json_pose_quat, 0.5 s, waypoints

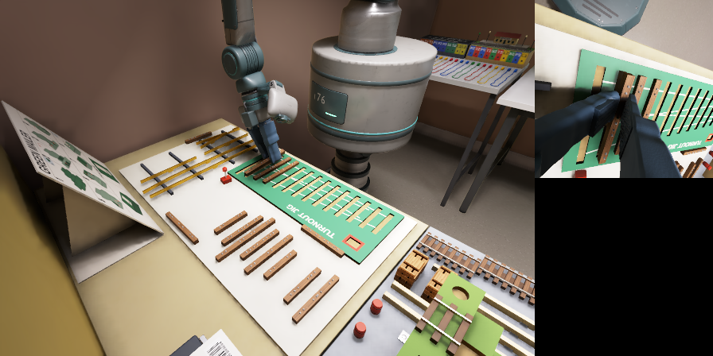R 380 47 712, -9 37 -92, -13 91 38, 8. Base. Camera 744 575 1126, -43 -67 -60, -83 56 -2
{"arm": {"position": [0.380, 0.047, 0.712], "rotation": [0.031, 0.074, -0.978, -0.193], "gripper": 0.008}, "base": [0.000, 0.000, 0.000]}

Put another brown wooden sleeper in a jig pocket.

{"arm": {"position": [0.381, 0.047, 0.707], "rotation": [0.030, 0.074, -0.978, -0.193], "gripper": 0.006}}
